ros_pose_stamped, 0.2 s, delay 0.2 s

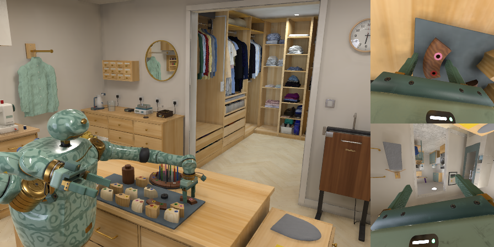R 401 -354 1296, 96 6 -29, -12 97 -21, 110. L 549 390 890, 1 0 -100, -42 -91 -1, 68. Base. Camera 768 -1069 1671, -16 96 -23, 99 17 1
right_pose: {position: {x: 0.4007, y: -0.3539, z: 1.2962}, orientation: {x: -0.113, y: 0.795, z: -0.049, w: 0.594}}
right_gripper: {position: 0.1100}
left_pose: {position: {x: 0.5490, y: 0.3902, z: 0.8901}, orientation: {x: -0.976, y: 0.216, z: -0.006, w: 0.003}}
left_gripper: {position: 0.0684}
base: {forward: 0.0000, left: 0.0000, turn_left: 0.000}

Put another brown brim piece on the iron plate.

right_pose: {position: {x: 0.4008, y: -0.3538, z: 1.2962}, orientation: {x: -0.113, y: 0.795, z: -0.049, w: 0.594}}
left_pose: {position: {x: 0.5494, y: 0.3901, z: 0.8906}, orientation: {x: -0.976, y: 0.216, z: -0.003, w: 0.007}}
left_gripper: {position: 0.0314}
